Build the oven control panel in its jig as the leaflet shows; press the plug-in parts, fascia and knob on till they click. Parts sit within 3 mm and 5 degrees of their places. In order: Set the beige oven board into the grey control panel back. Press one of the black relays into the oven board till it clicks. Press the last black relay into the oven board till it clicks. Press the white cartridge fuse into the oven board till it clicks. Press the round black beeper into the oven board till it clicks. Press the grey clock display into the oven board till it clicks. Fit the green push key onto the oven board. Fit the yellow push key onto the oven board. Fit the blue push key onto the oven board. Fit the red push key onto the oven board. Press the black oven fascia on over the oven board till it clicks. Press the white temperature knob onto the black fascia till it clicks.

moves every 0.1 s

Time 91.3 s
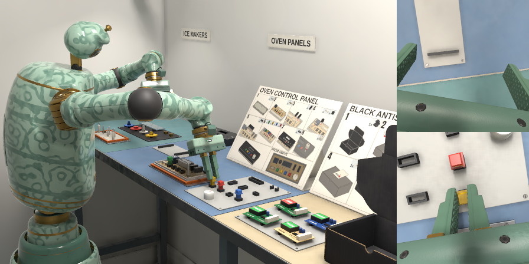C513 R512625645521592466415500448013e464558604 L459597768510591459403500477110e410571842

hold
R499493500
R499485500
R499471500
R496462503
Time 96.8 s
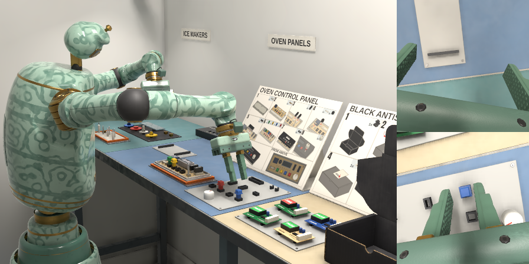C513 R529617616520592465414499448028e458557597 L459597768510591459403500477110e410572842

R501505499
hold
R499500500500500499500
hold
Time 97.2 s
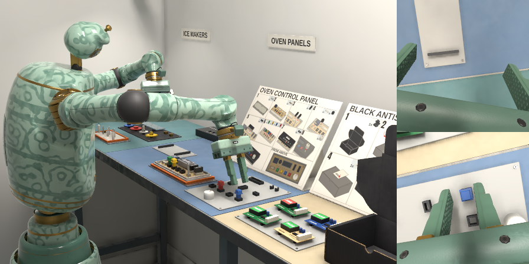C513 R530619616521591465414500448028e458558597 L459597768510591459403500477110e410572842

hold
R500502500
R500505500
R499510500
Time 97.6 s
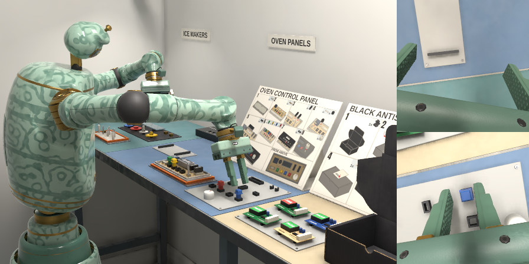C513 R530620616521591465415500448028e458559597 L459597768510591459403500477110e410572842

R499513500
R499512500
R499508500
hold
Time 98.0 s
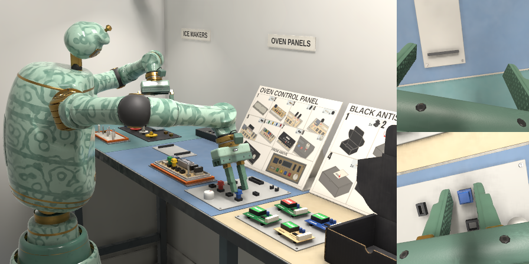C513 R530625616521591465414500448028e458561597 L459597768510591459403500477110e410572842

hold
hold
R500500500500500500479
hold
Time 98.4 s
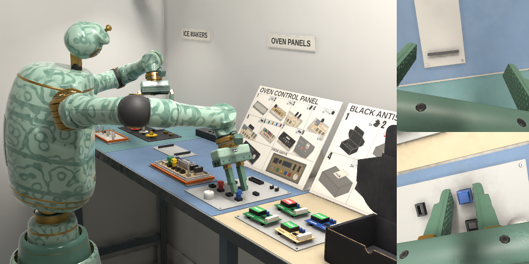C513 R530625616521591465414500448013e458561597 L459597768510591459403500477110e410572842

R499499500
hold
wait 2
R500493500e500494501
R499484500e500489502
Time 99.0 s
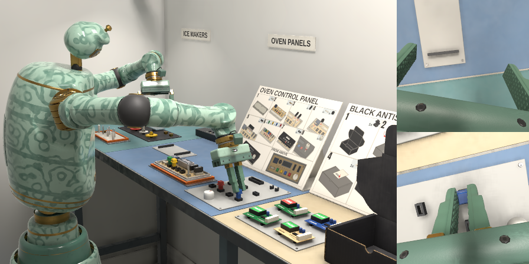C513 R529625616521591465414500448013e458560597 L459597768510591459403500477110e411572842

R498468502
R495458505
R485463518
R476475532
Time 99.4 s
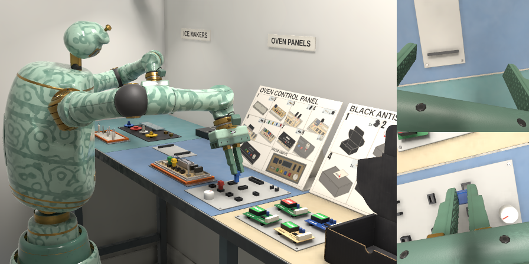C513 R527611619522591465414501448013e457553597 L459597768510591459403500477110e410571842

R469488542
R466495545
R466499545500500501500
R466500545
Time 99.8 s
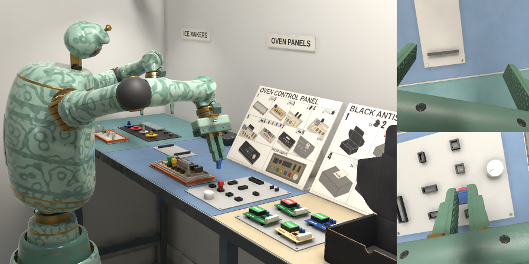C513 R514607637522591465415501448013e458550600 L459597768510591459403500477110e410571842

R466501546
R466501546500500501500
R465501546
R465501546
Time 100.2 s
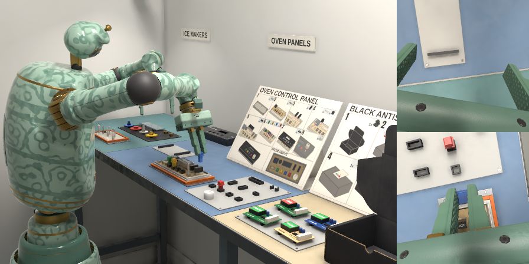C513 R501607656522591464415500448013e464547609 L459597768510591459403500477110e410571842

R465502546
R467505545
R471514540
R476522532e516512531
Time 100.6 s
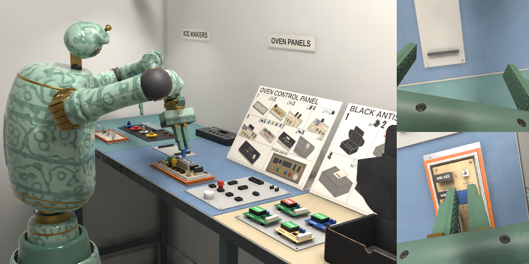C513 R488609674522591464415500448013e471547623 L459597768510591459403500477110e410571842

R485524519e511513519
R494520508e506511509
R498511501
hold
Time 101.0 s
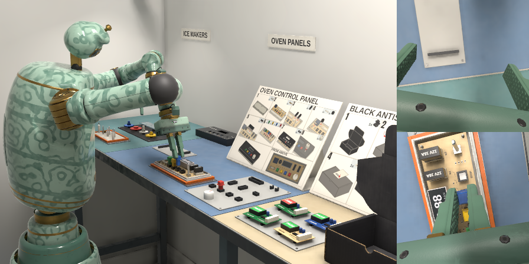C513 R485617679521591464414500448013e475551628 L459597768510591459403500477110e410571842

hold
hold
R500502500
R500504500
R500506500
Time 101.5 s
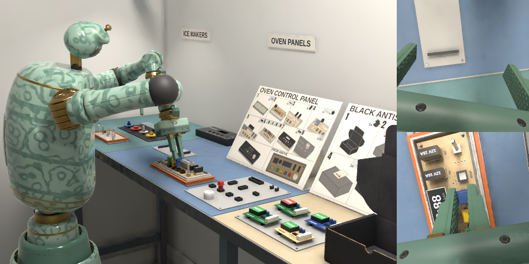C513 R485619679522591465415500448013e475552628 L459597768510591459403500477110e410571842

R500506500
R499507500
R499507500
R500505500
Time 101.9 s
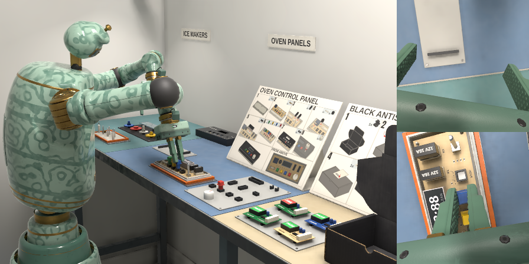C513 R485621679522591465415500448013e475554629 L459597768510591459403500477110e410571842

hold
hold
hold
R500500500
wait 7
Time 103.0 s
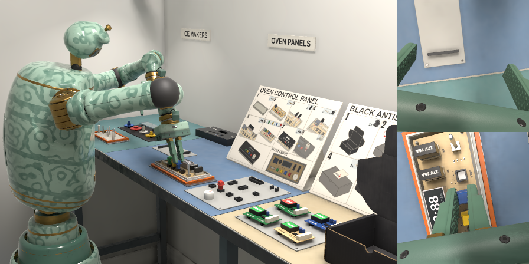C513 R485621679522591465415500448013e475554629 L459597768510591459403500477110e410571842

R499500500500500500510
R499500500500500500508
R500498500
R500492499
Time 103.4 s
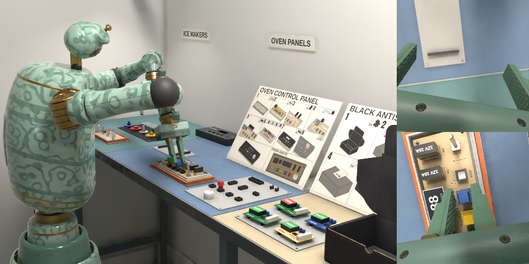C513 R485621679522591465415500448021e475554629 L459597768510591459403500477110e410571842

R502487496
R510483485
R520483473
R529489462
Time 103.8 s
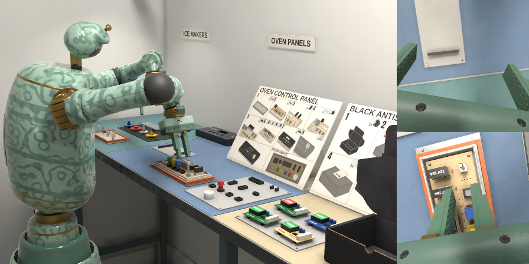C513 R490615671521591465415500448021e472550622 L459597768510591459403500477110e410571842

R533495458500500500507
R534498456
R534499456
R534499456500500499500
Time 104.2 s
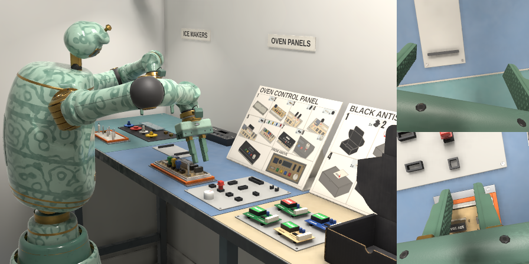C513 R503614655521591465415499448028e465551609 L459597768510591459403500477110e410571842

R533500457
R532503459
R528507463500500500500
R518511476
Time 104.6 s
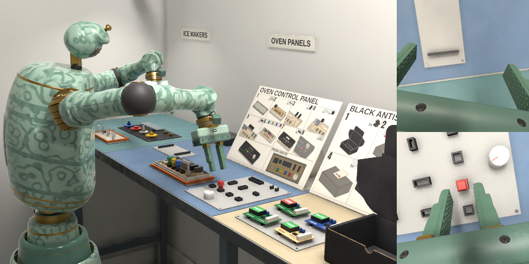C513 R516616636520592466414499448028e460554601 L459597768510591459403500477110e410571842

R509512489
R503508497
hold
hold
R499500500
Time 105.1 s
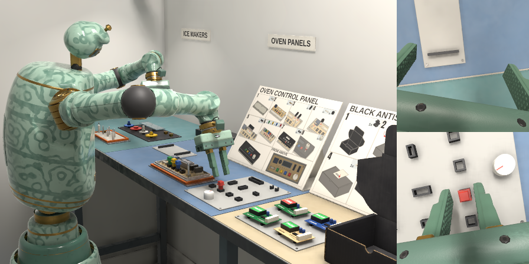C513 R518619635521591465415500448028e460556600 L459597768510591459403500477110e410571842

R499502501
R500505501
R500510501
R500513501
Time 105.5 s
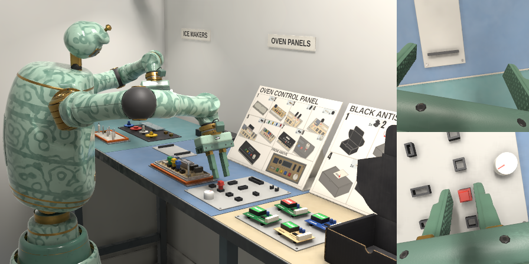C513 R518621635521591465415500448028e461557600 L459597768510591459403500477110e410571842

R500512501
R500508500
R499504500
hold
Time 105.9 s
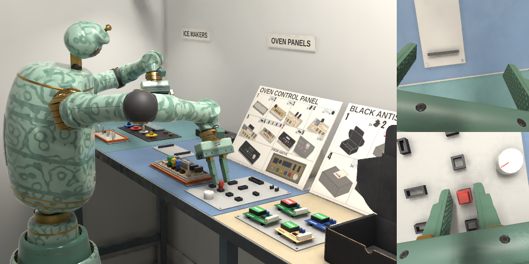C513 R518625635521591465414500448028e461559601 L459597768510591459403500477110e410571842

hold
R500499500500500500479
hold
hold
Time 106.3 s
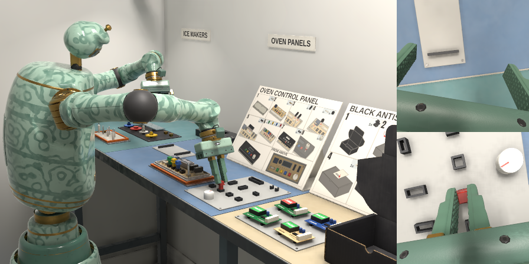C513 R518625635521591465414500448013e462559601 L459597768510591459403500477110e410571842

hold
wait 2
R499494500
R499486500
R499472500
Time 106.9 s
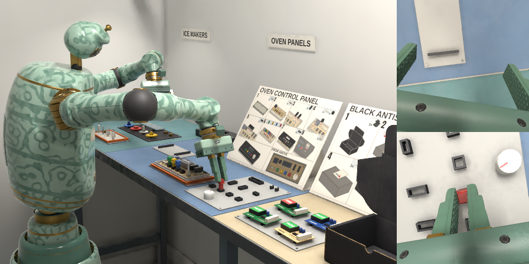C513 R518623635521591465415500448013e461558601 L459597768510591459403500477110e410571842

R497463502
R488464513
R478472526
R471483536e505484513
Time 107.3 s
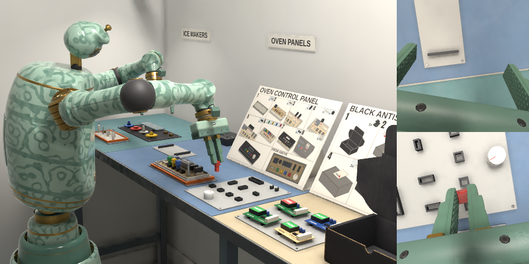C513 R513609641521591466414500448013e460551602 L459597768510591459403500477110e410571842

R467493539e508486517
R466499540e511492519
R466501541
R466503541
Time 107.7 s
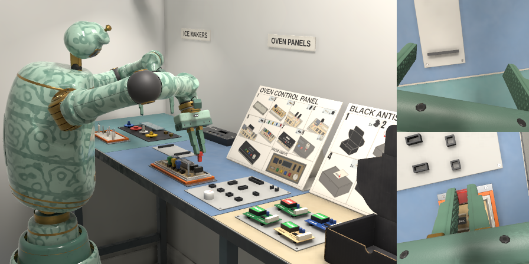C513 R500607657521591465414500448013e464547610 L459597768510591459403500477110e410572842

R467506540
R472515533
R478523525
R488523515
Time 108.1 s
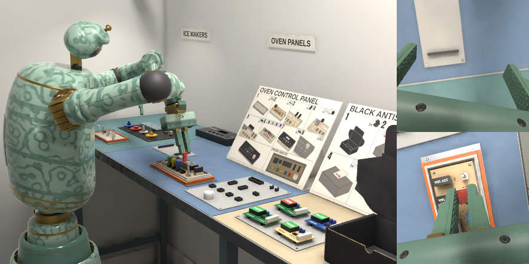C513 R490611670521591465414500448013e471549620 L459597768510591459403500477110e410571842

R495518506
hold
R499503499
hold
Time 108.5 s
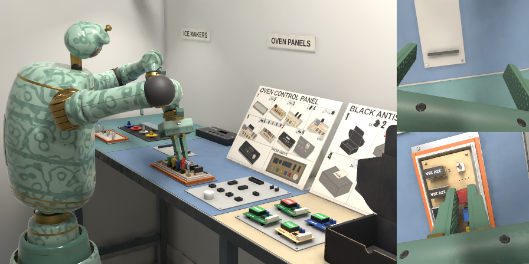C513 R488617673521591466414500448013e472552622 L459597768510591459403500477110e410571842

hold
R500502500
R500504500
R500506500
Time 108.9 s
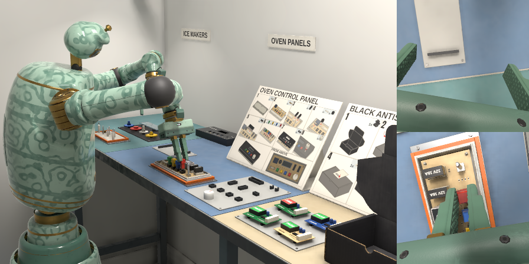C513 R488618673521591465414500448013e473552622 L459597768510591459403500477110e410572842

R500507500
R499507500
R499506500
R500504500
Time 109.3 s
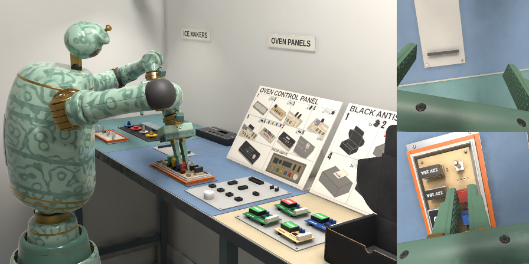C513 R488621673521591465414500448013e473554622 L459597768510591459403500477110e410572842

hold
hold
hold
R500500500
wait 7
R500500500500500500510
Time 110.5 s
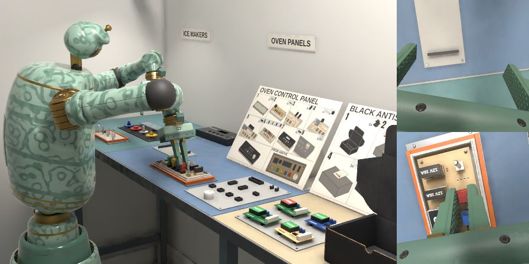C513 R488622673521591465414500448013e473554622 L459597768510591459403500477110e410572842

R500500500500500500508
hold
R499499500
R499498500 L501500501
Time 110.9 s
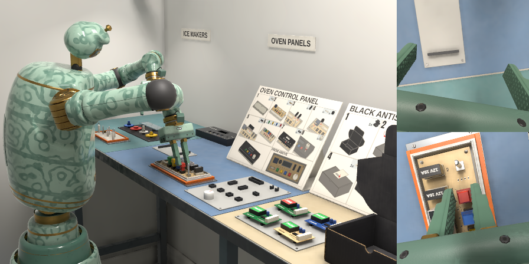C513 R488622673521591465414500448021e473554622 L459597768510591459403500477110e410572842

R499493499 L506501504
R500486498500499500500 L515504508500499500500
R500474495500496500500 L528507515500497500500
R499465490500491500500 L540510521500494500500
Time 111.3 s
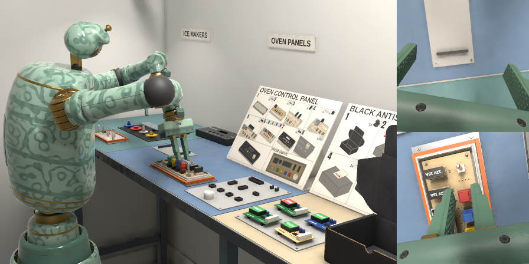C513 R488616672522591466416500446021e472551621 L466599771511591459403500475110e412572842

R498464480499481499500 L547511524500492500500
R497468471499473499540 L549511525500492499500
R497471466499469499540 L550512526500492499500
R497472465499469500540 L551512527500491499500
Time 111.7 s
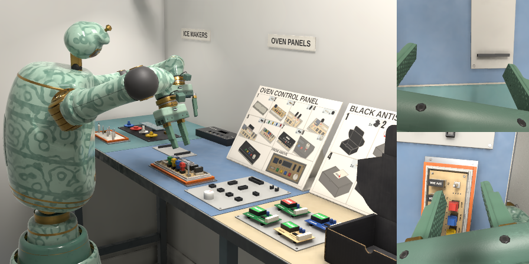C513 R487602662533591475439501421060e460544605 L486603782515590460406500465110e418574839

R497472465499468500540 L551512527500491499500
R496472466500468499540 L551512527500491499500
R495472466500468499500 L551512527500491499500
R495472466499469499500 L550511526500491499500
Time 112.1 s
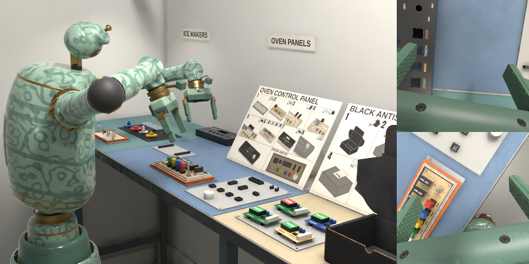C513 R486591648541591493481501402110e439550584 L507609793520590461411499454110e429575833

R496473468499471499500 L548513525500492499500
R496476470499475499500 L542515523500493499500
R497482477499485500500 L527515515
R497488485499494500500 L513514507
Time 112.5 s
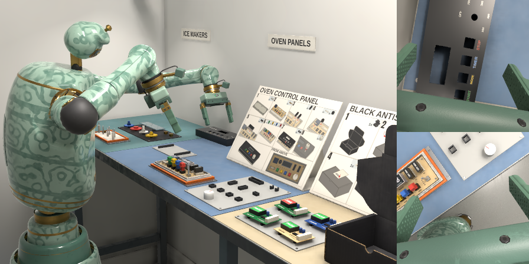C513 R484582636542590507513501401110e425560576 L523614801523590462416499446110e439575823

R498494494499498500500 L504509503
L501503501
R500500500
hold
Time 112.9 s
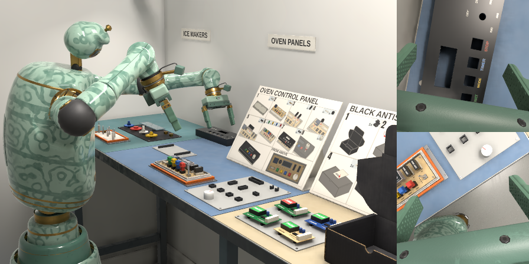C513 R484580634542590507516500401110e425561576 L525617802524590463416500446110e440576822

hold
hold
L499501501
L498505503
L497511505500499500500
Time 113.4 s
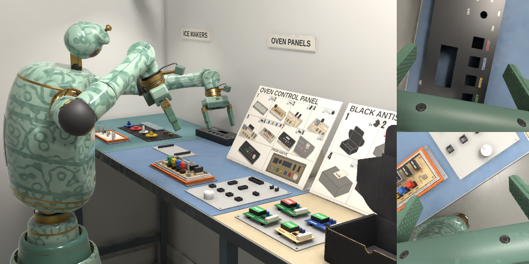C513 R484580634542591507516500401110e425561576 L525619803524590463416500446110e440576822

L496515506
L497518505500499500500
L498519503
L499515501
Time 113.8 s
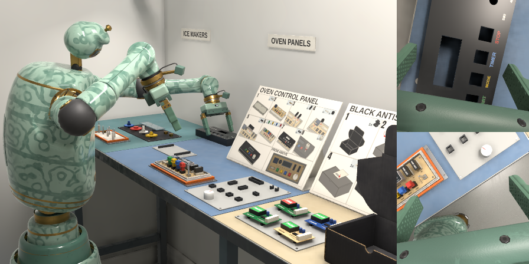C513 R484580634542591507516500401110e425561576 L524626805525590463417500445110e438580823

L500509500
hold
hold
hold
L499500500500500500475
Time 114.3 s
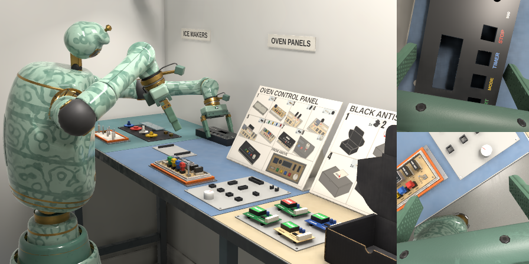C513 R484580634542591507516500401110e425561576 L524628805525590463417500445110e438581823

hold
hold
hold
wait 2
L500492500
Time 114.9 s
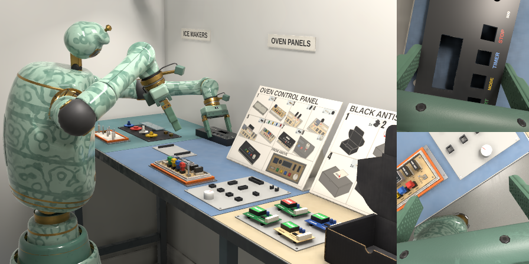C513 R484580634542591507516500401110e425561576 L524628805525590463417500445096e438581823

L500482500
L499466498
L496456493
L490461477
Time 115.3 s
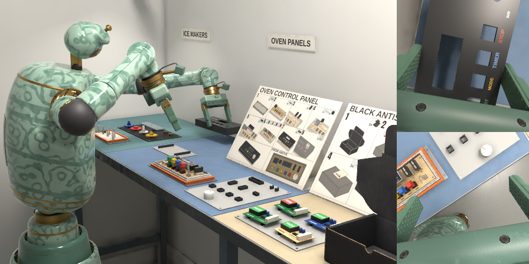C513 R484580634542591507516500401110e425561576 L523614803525590463417500444096e438576824

L484473461500501500500
L480487451
L479495447500501500500
L479499445
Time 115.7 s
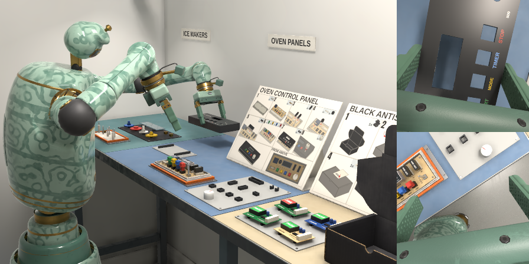C513 R484580634542591507516500401110e425561576 L515609782525590464416501445096e436575827

L479499445499501500500
L479499445
L480500445500501500500
L481500444500502500500
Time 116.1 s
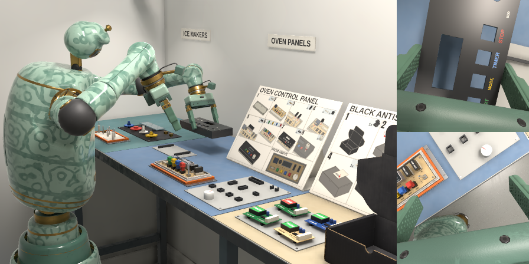C513 R484580634542591507516500401110e425561576 L506609760524590464416501446096e438577824

L482500444
L484499444
L486499443
L487499443499501499500
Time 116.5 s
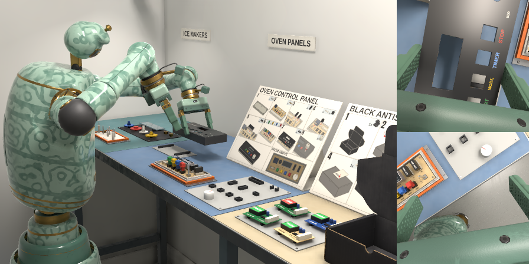C513 R484580634542591507516500401110e425561576 L500610736523590463415500447096e446577815

L489499443e521504466
L490499446500501500500e520503463
L490499449500501500500
L492499462
